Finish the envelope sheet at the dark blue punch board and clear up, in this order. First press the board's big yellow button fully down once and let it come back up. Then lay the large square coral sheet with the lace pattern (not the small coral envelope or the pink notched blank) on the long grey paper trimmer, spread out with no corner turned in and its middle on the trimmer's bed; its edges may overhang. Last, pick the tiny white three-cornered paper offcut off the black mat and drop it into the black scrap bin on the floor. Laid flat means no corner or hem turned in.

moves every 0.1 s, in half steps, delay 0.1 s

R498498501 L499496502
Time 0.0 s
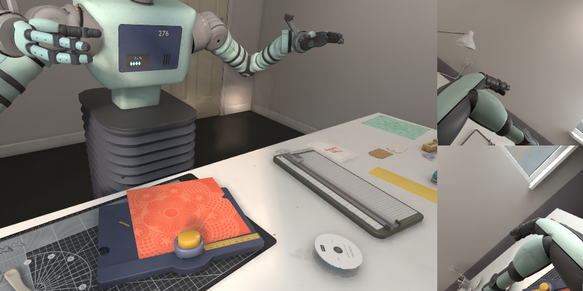C526 R455511357598503521521513403081t513490603i518589604m503590605e364564390 L571511455468500405406515531081t513510603i518411604m503411605e535550562

Rt506503501i500503499m500501500
Rt531522501i501508497m500508499 L498498501
R499496502t548548489i503521488m500521494
Rt542569472i504526481m500528489
Rt510575460i504523481m500525486
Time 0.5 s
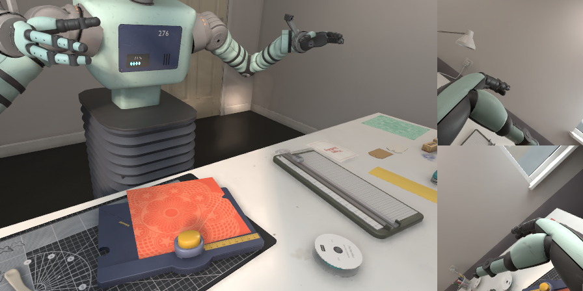C526 R455511357598503521521513403072t553520601i520603598m503604602e364564390 L571512454468500405406515531081t513510603i518411604m503411605e535550562

Rt487555468i502512488m500518487
Rt483527485i501504496m500508493
Rt489508498i499499501m500501499
Rt496494506i494480515m500478513
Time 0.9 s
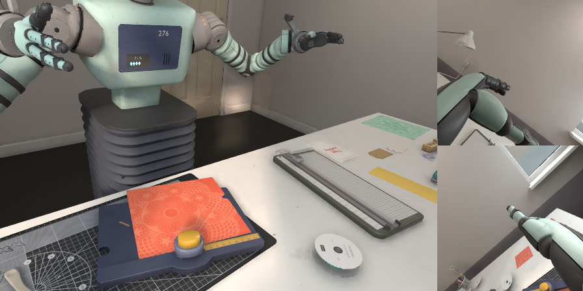C526 R455511357598503521521513403026t554583564i522617585m503626589e364564390 L571512454468500405406515531081t513510603i518411604m503411605e535550562

Rt492482510i492451523m500439513
Rt484470509i494434517m501418483
Rt474463499i498447506m502437461
Rt476469494i500471498m501472462
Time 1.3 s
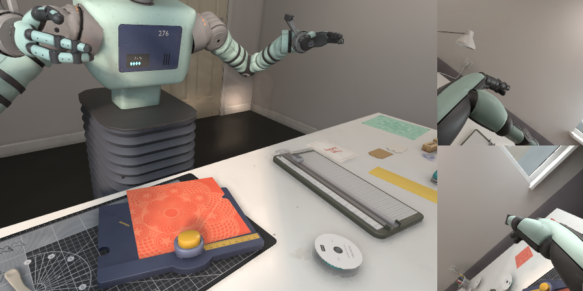C526 R455511357598503521521513403000t542569574i514574608m504565601e364564390 L571512454468500405406515531081t513510603i518411604m503411605e535550562

Rt485481494
Rt492491497i500496499
Ri500497499 Lt500499500
R500502500498500501500t498499499i500497499m501500499 L492502500499502498500t500494501i500506501m500506500
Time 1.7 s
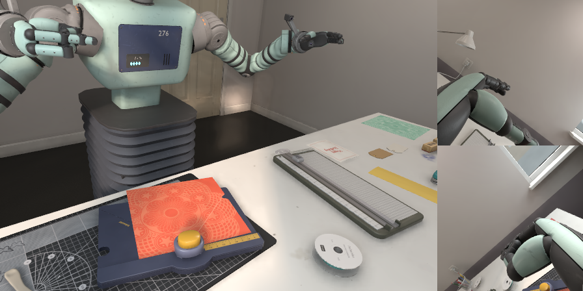C526 R455511357598503521521513403000t520539569i514543606m505537563e364564390 L571512454468500405406515531081t513510603i518411604m503411605e535550562

R504510499495502506500t499499499 L483508499500504494500t500489501i500511501m500512500
R510524497493506511500 L469520495501506489500t500485501i500513501m500512500
R515540495488508514500 L453534489500508485500t500488500i500511500m500512500
R520552492483510520500 L437546486500512479500t500496500i500502500m500502500
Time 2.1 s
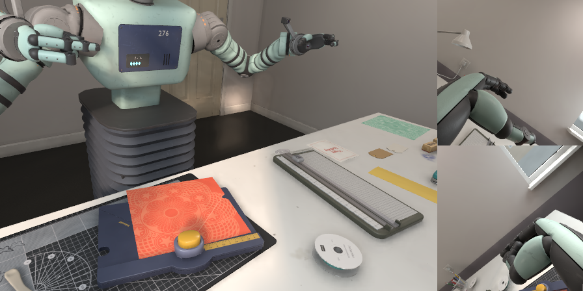C526 R457515356598507519518511402000t518537568i514540605m506537562e364565390 L567514454466502406408519534066t513500605i518422606m503421605e533551562

R526562490480512525500 L426554483501516475500t501483499i500511500m500507500e470524503
R528566489481512527500 L421560480502518472500t500498500i500503500m500504500e465538494
R528568489479512527500e530530516 L419562481502518472500t500488499i500507500m500505500
R528568489478512525500 L419560481502518472500t499505500i500498500m500501500
